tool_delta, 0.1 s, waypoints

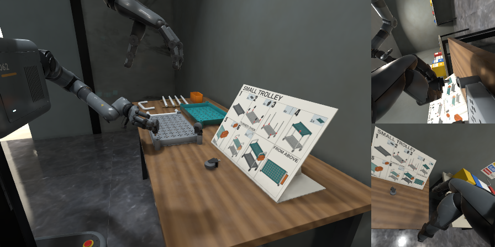R -77 31 498, -1 100 0, 99 1 -11, 96, tips 17 -13 122, 29 106 123, 6 107 125, -18 107 121. L -135 305 791, 93 33 -16, 7 28 96, 24, tips 16 -23 123, 25 -58 124, 6 -69 124, -14 -43 56. Base. Camera 413, 0 35 94, 100 0 0

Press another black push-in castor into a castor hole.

R500500500 L507504502500500500486t505463486i499516493m500517493r500501501 B500500500
